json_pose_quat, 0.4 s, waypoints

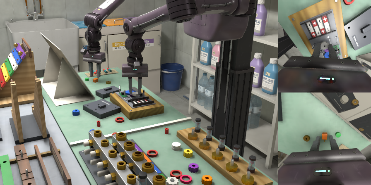R 501 -367 42, 0 0 -100, 67 -74 0, 33. L 433 12 71, 0 0 -100, 92 -39 0, 27. Base. Camera 981 1291 613, -38 -85 -37, -91 40 0
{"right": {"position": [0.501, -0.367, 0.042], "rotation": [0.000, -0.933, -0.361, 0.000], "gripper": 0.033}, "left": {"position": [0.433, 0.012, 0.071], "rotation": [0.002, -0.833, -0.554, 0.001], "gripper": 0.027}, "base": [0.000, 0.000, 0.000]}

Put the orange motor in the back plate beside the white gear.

{"right": {"position": [0.500, -0.367, 0.038], "rotation": [0.001, -0.943, -0.332, 0.001]}, "left": {"position": [0.434, 0.012, 0.070], "rotation": [0.001, -0.833, -0.554, 0.001], "gripper": 0.017}}
